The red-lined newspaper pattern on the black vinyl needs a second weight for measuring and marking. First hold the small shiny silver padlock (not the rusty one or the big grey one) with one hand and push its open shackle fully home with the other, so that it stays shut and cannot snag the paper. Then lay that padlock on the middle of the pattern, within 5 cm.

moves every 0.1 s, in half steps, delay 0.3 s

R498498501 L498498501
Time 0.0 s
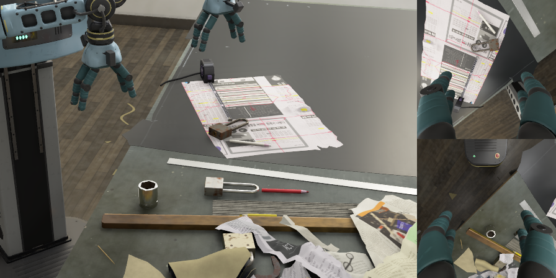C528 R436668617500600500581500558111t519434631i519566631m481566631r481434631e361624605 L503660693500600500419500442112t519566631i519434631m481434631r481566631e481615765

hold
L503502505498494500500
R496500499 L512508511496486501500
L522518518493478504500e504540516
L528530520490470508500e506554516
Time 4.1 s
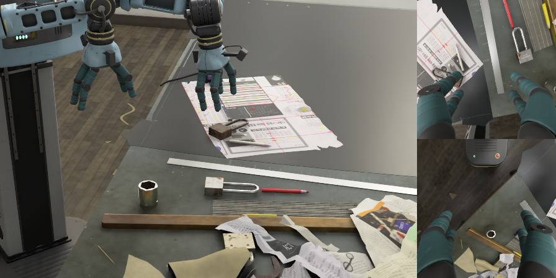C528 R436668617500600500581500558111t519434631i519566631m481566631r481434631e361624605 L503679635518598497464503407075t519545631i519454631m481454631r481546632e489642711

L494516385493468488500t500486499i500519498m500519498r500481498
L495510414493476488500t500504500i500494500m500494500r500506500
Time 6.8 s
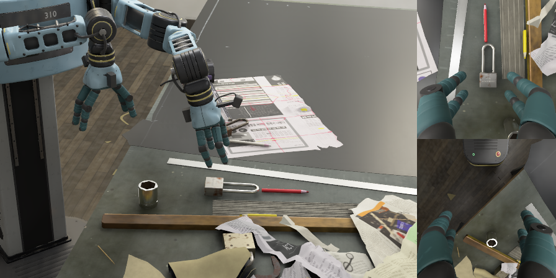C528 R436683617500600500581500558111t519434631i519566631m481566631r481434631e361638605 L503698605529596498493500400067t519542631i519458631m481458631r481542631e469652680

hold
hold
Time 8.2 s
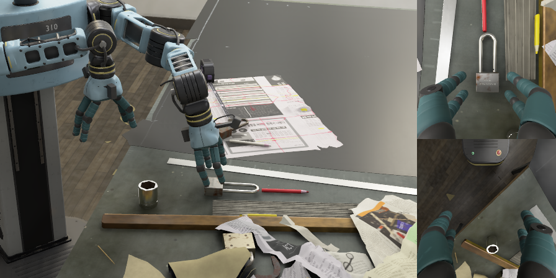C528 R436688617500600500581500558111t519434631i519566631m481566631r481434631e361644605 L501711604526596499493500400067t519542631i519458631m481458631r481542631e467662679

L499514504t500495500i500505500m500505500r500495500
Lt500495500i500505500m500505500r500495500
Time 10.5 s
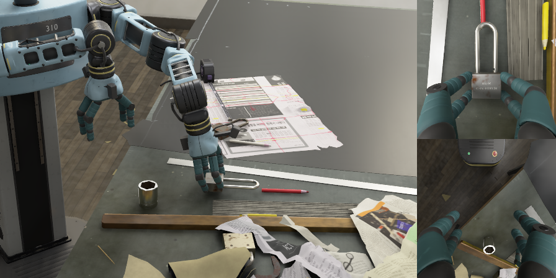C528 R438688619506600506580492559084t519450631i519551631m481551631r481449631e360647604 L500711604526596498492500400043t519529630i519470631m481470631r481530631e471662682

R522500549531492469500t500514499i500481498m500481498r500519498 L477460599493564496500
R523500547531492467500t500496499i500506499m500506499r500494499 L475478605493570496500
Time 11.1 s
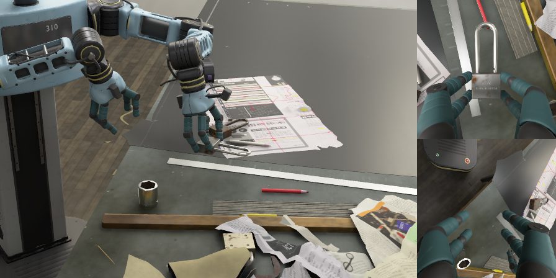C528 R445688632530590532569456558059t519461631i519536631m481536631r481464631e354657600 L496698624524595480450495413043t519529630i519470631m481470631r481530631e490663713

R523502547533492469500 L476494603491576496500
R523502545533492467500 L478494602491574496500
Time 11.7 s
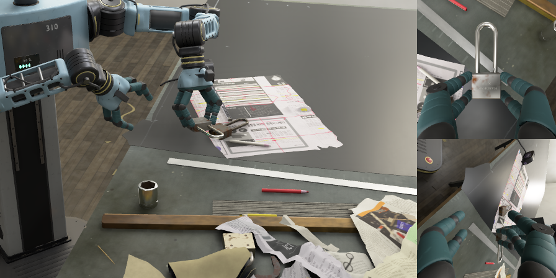C528 R452688644548566558547425546071t519456631i519544631m481544631r481456631e351672601 L490697650508592461407493463043t519529630i519470631m481470631r481530631e491661750

R531504557531492469500 L478492600491574496500
R534508560528492472500e525560538 L478492600490574498500
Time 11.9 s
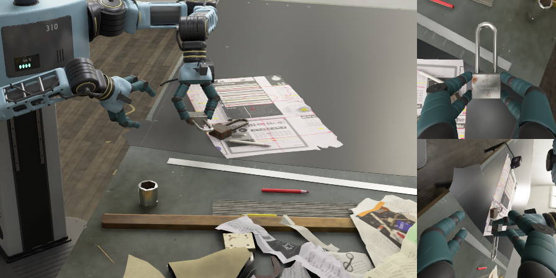C528 R454688648553555565539417540071t519456631i519544631m481544631r481456631e352677603 L488697659500590457401493485043t519529630i519470631m481470631r481530631e487658760

R535510558522494477500e529548539 L478494593490572498500
R532510552515496483500e528534534 L482494586490566498500
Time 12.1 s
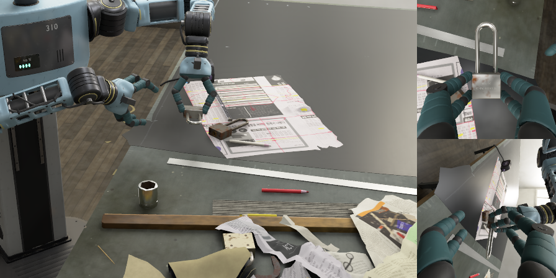C528 R457688653555544571530410533071t519456631i519544631m481544631r481456631e353683605 L486696667492589456400495508043t519529630i519470631m481470631r481530631e482655769

R525508539509498490500e524522527 L484494570490554498500
R514506526e516512517 L487494550494540499500
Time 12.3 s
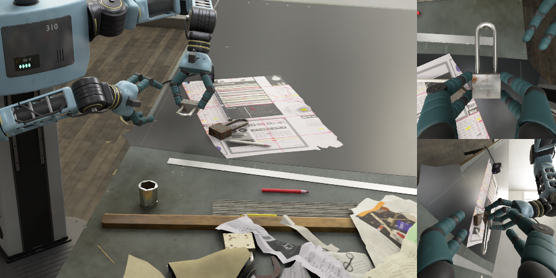C528 R460688658557534575521406526071t519456631i519544631m481544631r481456631e355688609 L484696676483588456404496529043t519529630i519470631m481470631r481530631e477652776

R507504514e510506509 L492494531496524499500
Re505502503 L494496515498512500500
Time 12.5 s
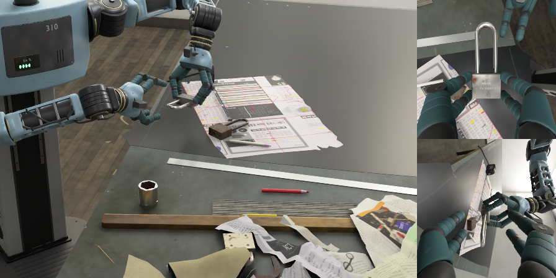C528 R463689663557528577517404522071t519456631i519544631m481544631r481456631e358690611 L483696683476587458412498547043t519529630i519470631m481470631r481530631e473650780

L497496505
R498498501 L498496501500502500500
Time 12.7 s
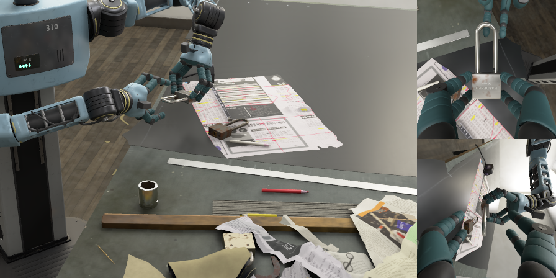C528 R465690665557526578516403521071t519456631i519544631m481544631r481456631e359691612 L482695687471587459418500557043t519529630i519470631m481470631r481530631e472650782

hold
hold
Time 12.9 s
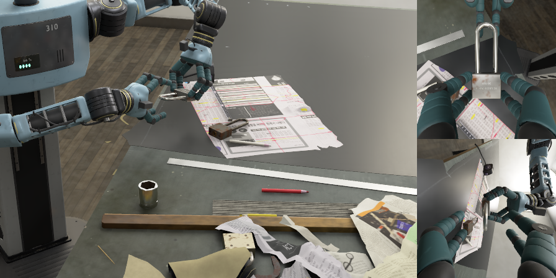C528 R465690665557526578516403521071t519456631i519544631m481544631r481456631e359691612 L482695688470586459419500559043t519529630i519470631m481470631r481530631e471650782

hold
hold
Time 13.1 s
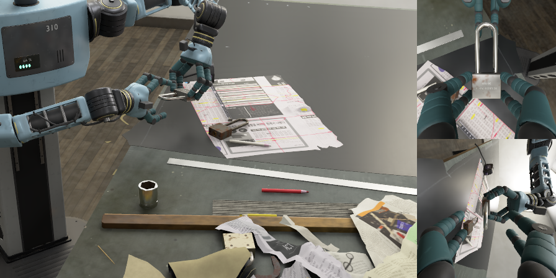C528 R465690665557526578516403521071t519456631i519544631m481544631r481456631e359691612 L482695688470586460420500559043t519529630i519470631m481470631r481530631e471650782

R494498500
R494496500 L496496499
hold
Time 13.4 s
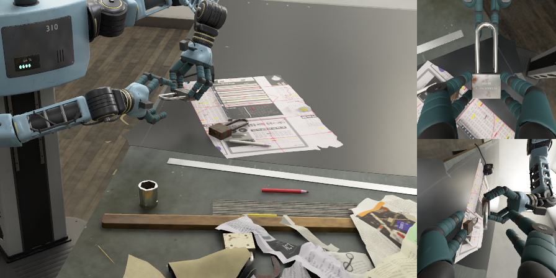C528 R465690666557526578516403521071t519456631i519544631m481544631r481456631e359691612 L482695688470587460420500560043t519529630i519470631m481470631r481530631e471650782

R496498501500500498500
R496498501
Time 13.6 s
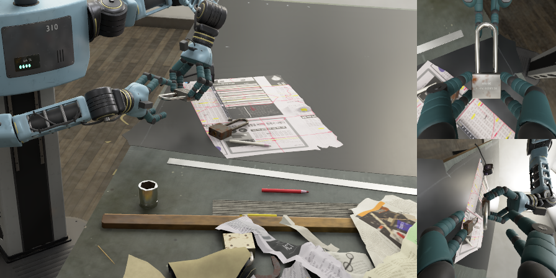C528 R465690666557526578516403521071t519456631i519544631m481544631r481456631e359691612 L482695688470587460420500560043t519529630i519470631m481470631r481530631e471650782

hold
hold
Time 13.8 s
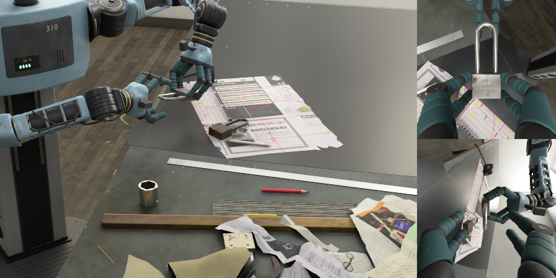C528 R465690665557526578516403521071t519456631i519544631m481544631r481456631e359691612 L482695688470587460420500560043t519529630i519470631m481470631r481530631e471650782

R503502511
R513508522
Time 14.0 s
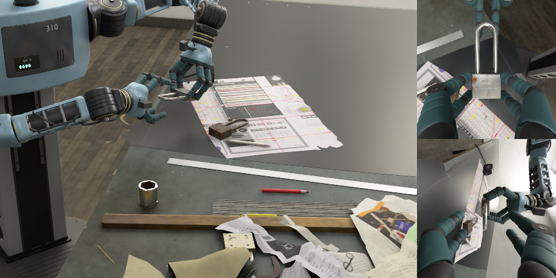C528 R465690666558526578515403521071t519456631i519544631m481544631r481456631e359691612 L482695688470587460420500560043t519529630i519470631m481470631r481530631e471650782

R525514539
R535516550
R539518557
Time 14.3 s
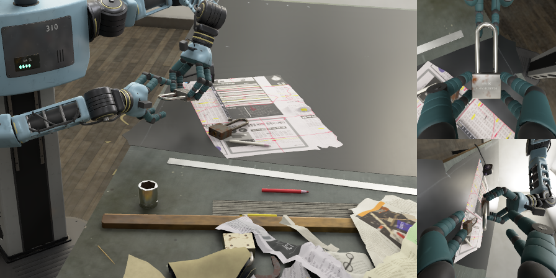C528 R465690666558526578515403521071t519456631i519544631m481544631r481456631e360691613 L482695688470587460420500560043t519529630i519470631m481470631r481530631e471650782

R537518557
R531514549e536496528
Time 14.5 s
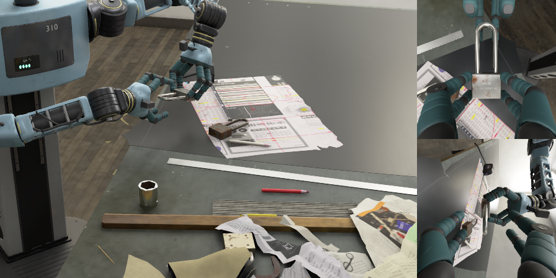C528 R468691670557526578515403521071t519456631i519544631m481544631r481456631e363692615 L482695688470587460420500560043t519529630i519470631m481470631r481530631e471650782

R524512537 L498496500
R516508527
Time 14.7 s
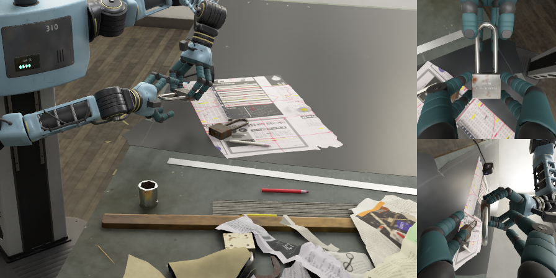C528 R472693675557526578515403521071t519456631i519544631m481544631r481456631e367692618 L482695688470587460420500560043t519529630i519470631m481470631r481530631e471650782

R512506519
R510504519
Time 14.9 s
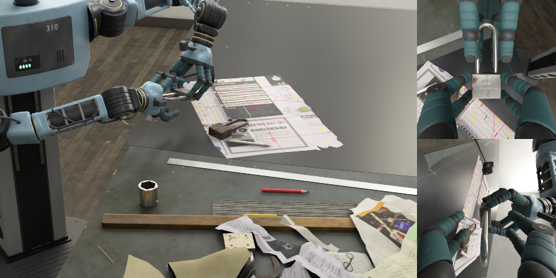C528 R475694679557526578515403521071t519456631i519544631m481544631r481456631e369692620 L482695688470587460420500560043t519529630i519470631m481470631r481530631e472650782

R508504517
R508504517
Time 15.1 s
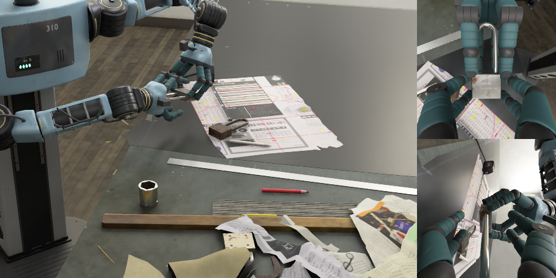C528 R476695681557525578515403521071t519456631i519544631m481544631r481456631e371692622 L482695688470587460420500560043t519529630i519470631m481470631r481530631e472650782

R510504519
R510504519 L494496499
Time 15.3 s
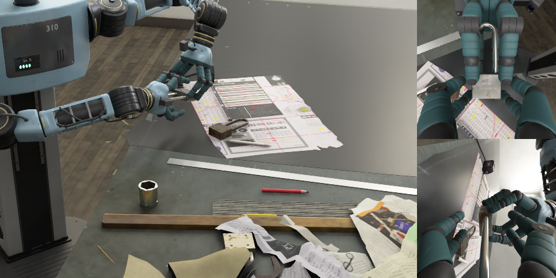C528 R477696682558526578515403521071t519456631i519544631m481544631r481456631e371692623 L482695688470587460420500559043t519529630i519470631m481470631r481530631e472650782

R508502518
R506502516
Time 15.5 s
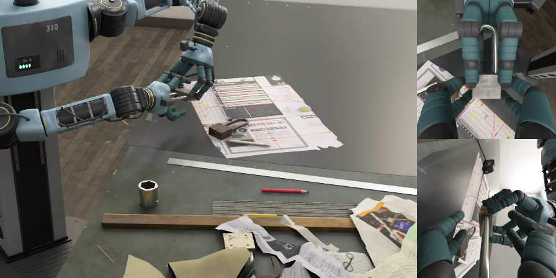C528 R478696683558526578515403521071t519456631i519544631m481544631r481456631e372692623 L482695688470587460420500559043t518529630i519470631m481470631r481530631e471650782

R504502516
hold
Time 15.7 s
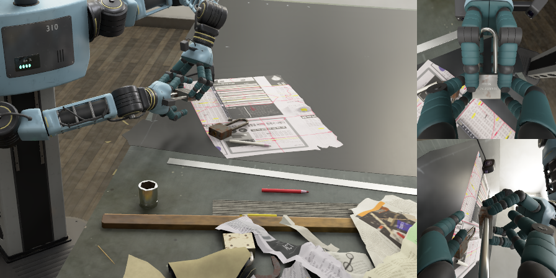C528 R479697684558526578515403521071t519456631i519544631m481544631r481456631e373692624 L482696688470587460419500559043t518529630i519470631m481470631r481530631e471650782

hold
hold
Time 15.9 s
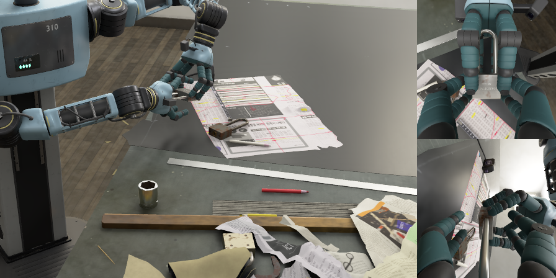C528 R479697685558526577515403521071t519456631i519544631m481544631r481456631e373692625 L483696689471587460419500559043t518529630i519470631m481470631r481530631e471650782

R494496500
R483490485 L493496494
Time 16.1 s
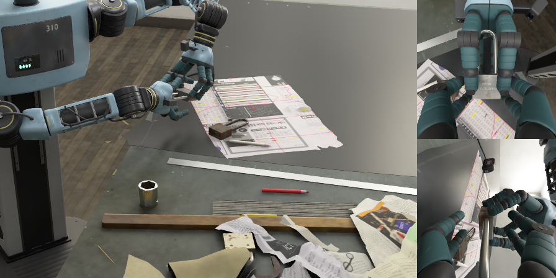C528 R479697685558526577515403521071t519456631i519544631m481544631r481456631e373692625 L483696689471587460419500559043t518529630i519470631m481470631r481530631e471650782

R463482459 L502498500
R445474432e451496450 L515500512500496500500
R430468412e435494440 L540506529504486499500
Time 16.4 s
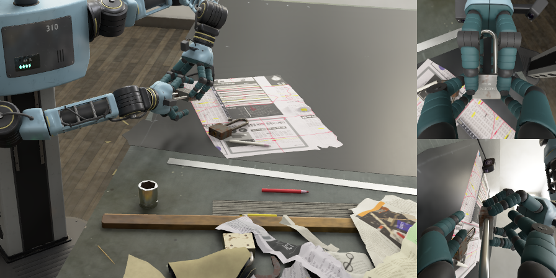C528 R479697684558526577515403521071t519456631i519544631m481544631r481456631e372692624 L482696689471587460419500559043t518529630i519470631m481470631r481530631e471650782

R425466404 L561512543507474498500
R432468412 L585518557511460497500
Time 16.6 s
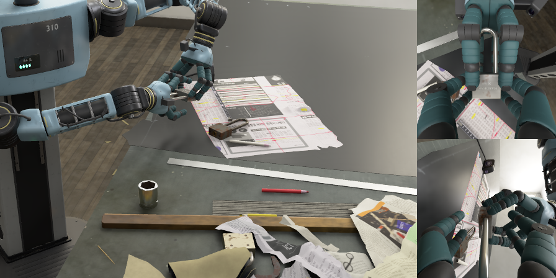C528 R476695681558526577515403521071t519456631i519544631m481544631r481456631e368692620 L483696689470587460420500559043t519529630i519470631m481470631r481530631e471650782

R442474427 L599522567515448498500
R461482453 L605524572517440496500
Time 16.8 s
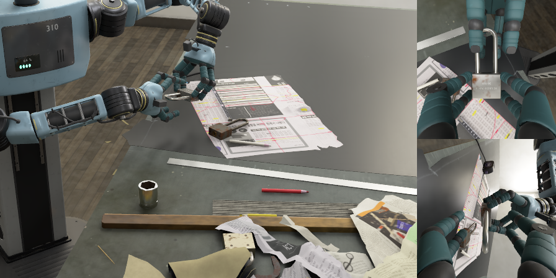C528 R470693673558526577515403521071t519456631i519544631m481544631r481456631e362691615 L487697691472587460417499556043t519529630i519470631m481470631r481530631e470649783

R477490476 L607524573519434497500e493492504
R490494491 L609526573520432495500e498496501
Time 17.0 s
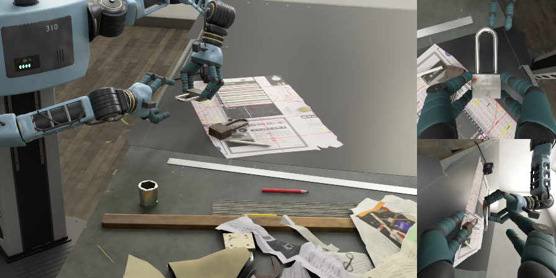C528 R465690665558526577515403521071t519456631i519544631m481544631r481456631e357691611 L494699696478589459411498545043t519529630i519470631m481470631r481530631e468647785

L607532573520434495500
L599540567520438495500
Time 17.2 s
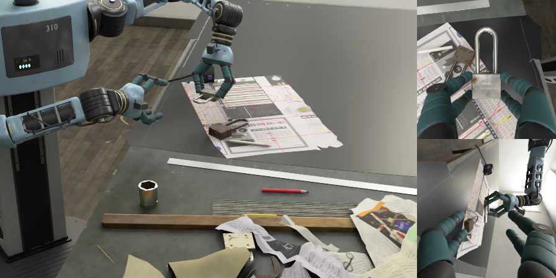C528 R462689661558526577515403521071t519456631i519544631m481544631r481456631e355691610 L504701702485591461404497528043t519529630i519470631m481470631r481530631e467646786

R496498499 L586544557517446496500
L565544544514458495500
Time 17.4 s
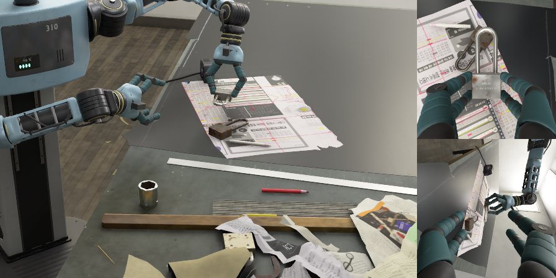C528 R461688661558526578515403521071t519456631i519544631m481544631r481456631e355691610 L514704708494593464400496508043t519529630i519470631m481470631r481530631e467646785

L543540532509472496500
L522532518505484497500
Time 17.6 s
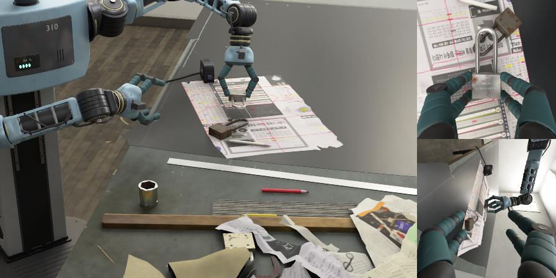C528 R461688661558526578515403521071t519456631i519544631m481544631r481456631e355691610 L523708714500595469401497490043t519529630i519470631m481470631r481530631e468646784

L508522508
L500514502
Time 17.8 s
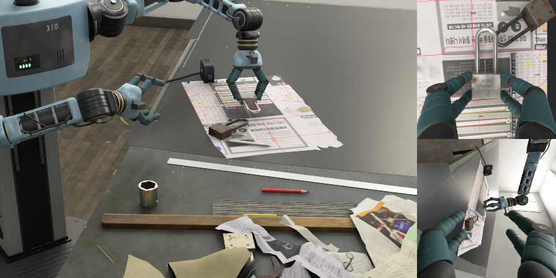C528 R461688661558526578515403521071t519456631i519544631m481544631r481456631e355691610 L529712718504596473402498478043t519529630i519470631m481470631r481530631e470646783

L496508499
L496502499
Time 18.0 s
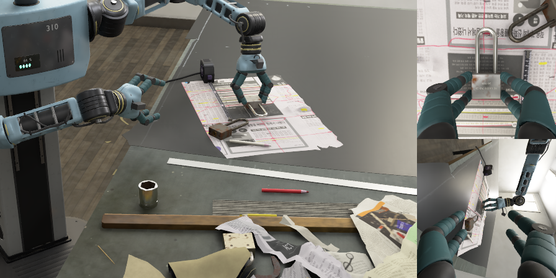C528 R461688661558526578515403521071t519456631i519544631m481544631r481456631e355691610 L531715719506597475403499474043t519529630i519470631m481470631r481530631e470647782

hold
hold
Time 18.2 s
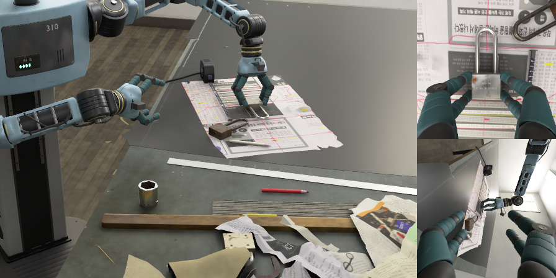C528 R461688661558526578515403521071t519456631i519544631m481544631r481456631e355691610 L531717719506597475404499473043t519529630i519470631m481470631r481530631e471647782

L498500501
L498504500t500480494i500531489m500531489r500469489
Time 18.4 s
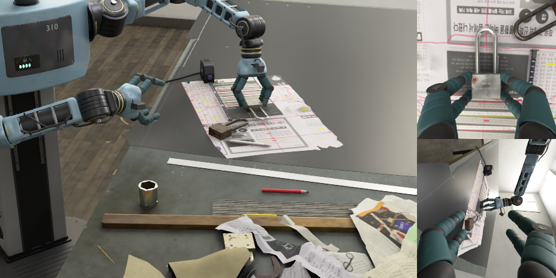C528 R461688661558526578515403521071t519456631i519544631m481544631r481456631e355691610 L531717719507597475404500473043t519529630i519470631m481470631r481530631e471647782

Lt500493499i500511498m500511498r500489498
Lt500501500i500499500m500499500r500501500
Lt500503500i500497500m500497500r500503500
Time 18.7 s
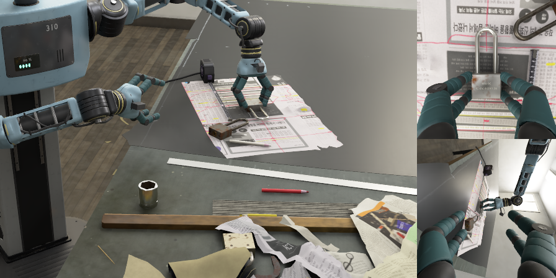C528 R461688661558526578515403521071t519456631i519544631m481544631r481456631e355691610 L531717719507597475404500473044t519529630i519470631m481470631r481530631e471647782

Lt500505500i500495500m500495500r500505500
Lt500509500i500492500m500491500r500509500
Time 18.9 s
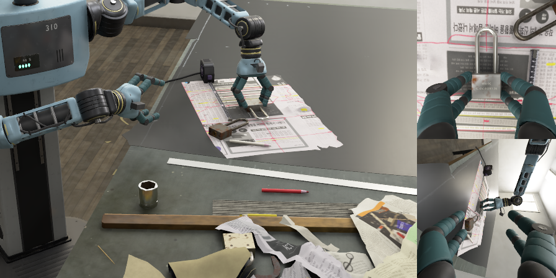C528 R461688661558526578515403521071t519456631i519544631m481544631r481456631e355691610 L531717719507597475404500473046t519530630i519469631m481469631r481531631e471647782

Lm500490500r500509500
Lt500504500i500496500m500494500r500506500
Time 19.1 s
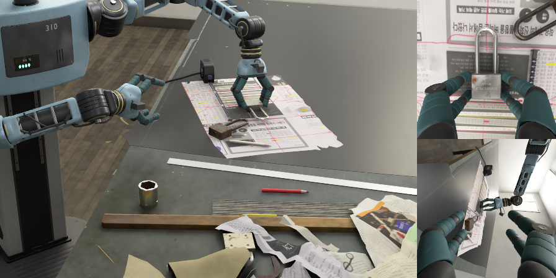C528 R461689661558526578515403521071t519456631i519544631m481544631r481456631e355691610 L531718719507597475404500473050t519533630i519467631m481468631r481533631e471647782

Lm500499500r500504500
Lt500500501
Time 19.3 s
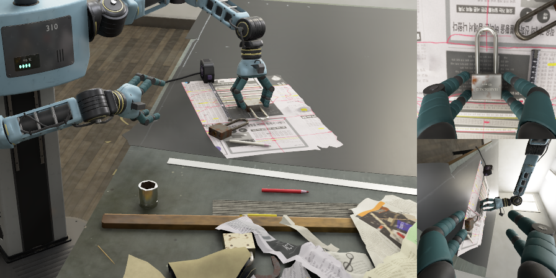C528 R461688661558526578515403521071t519456631i519544631m481544631r481456631e355691610 L531718719507597475404500473061t519539630i519462631m481462631r481538631e471647782

Lt500506501i500494500m500495500r500506500
L498490501t500509500i500491500m500491500r500508500
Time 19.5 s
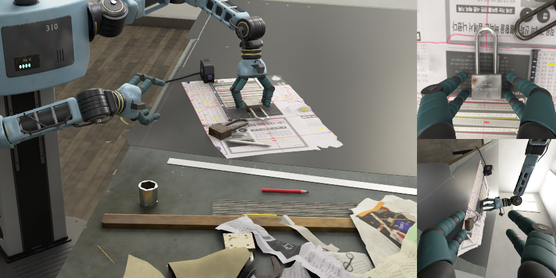C528 R461688661558526578515403521071t519456631i519544631m481544631r481456631e355691610 L531718719507597475404500473063t519540630i519461631m481460631r481541631e471647782

L496480501t500508500
L496462501m500491500
L493446502m500495500
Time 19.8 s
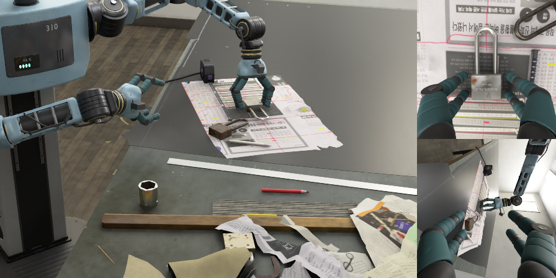C528 R461688661558526578515403521071t519456631i519544631m481544631r481456631e355691610 L531718719507597475404500473068t519543631i519458631m481459631r481543631e471647782

L483428504m500499500
L468416504i500499500
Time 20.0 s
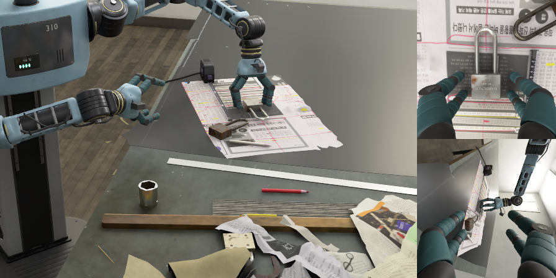C528 R461688661558526578515403521071t519456631i519544631m481544631r481456631e355691610 L531716719507597475404500473079t519548631i519453631m481454631r481547631e470646783

L449410505e467490525
L436410508e458486528
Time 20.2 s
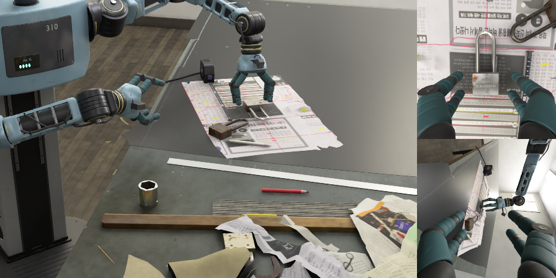C528 R461688661558526578515403521071t519456631i519544631m481544631r481456631e355691610 L530711719507597475404500473081t519549631i519452631m481451631r481548631e469645784

L430416509e456486528
L433426510e461488523
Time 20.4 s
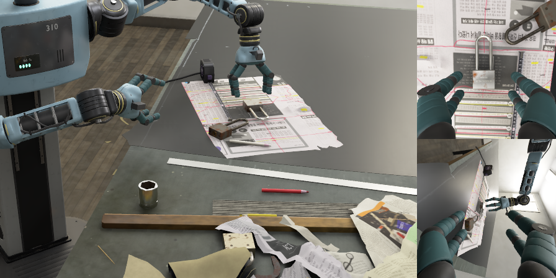C528 R461688661557526578515403521071t519456631i519544631m481544631r481456631e355691610 L527704720507597475404500473081t519549631i519452631m481451631r481548631e466644786

L449444507e471490515
L464462505e483494508
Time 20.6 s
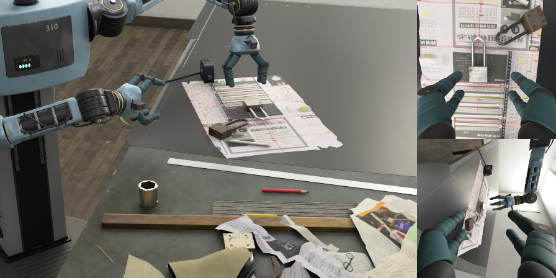C528 R461688661557526578515403521071t519456631i519544631m481544631r481456631e355691610 L522696720507597475404500473081t519549631i519452631m481451631r481548631e462643788

L479480503
hold
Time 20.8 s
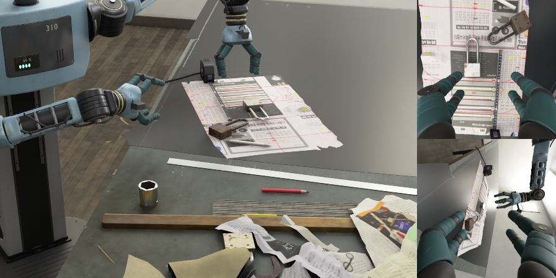C528 R461688661558525578515403521071t519456631i519544631m481544631r481456631e355691610 L517690721508597475404501473081t519549631i519452631m481451631r481548631e459642790

hold
hold
